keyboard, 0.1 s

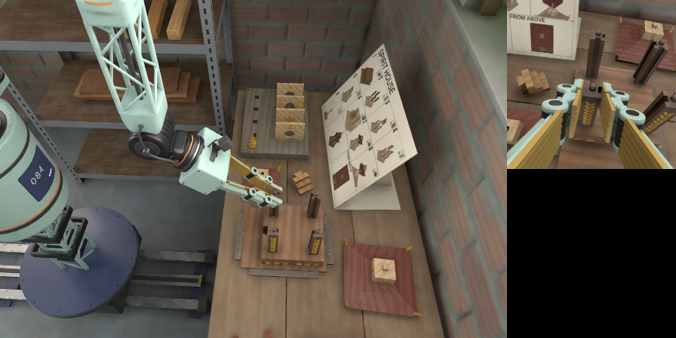R 31 798 499, 75 66 -4, -6 0 -100, 23. Camera 941, -2 81 59, 100 2 0

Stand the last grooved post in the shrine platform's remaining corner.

> f1 x23
